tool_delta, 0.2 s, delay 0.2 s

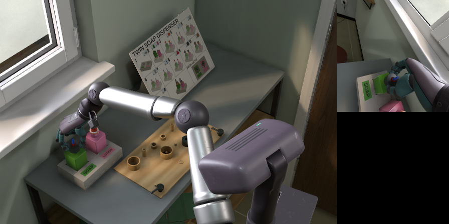R -340 1215 1180, 0 100 -1, -99 0 -14, 32, tips 15 23 124, 24 70 125, 6 70 125, -9 40 59, -21 40 54. Base. Camera 1354, -1 67 74, 100 1 0

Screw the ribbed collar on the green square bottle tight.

R499500504500500568485t502517496i499493499m500490497r499501498l500501498 B500500500
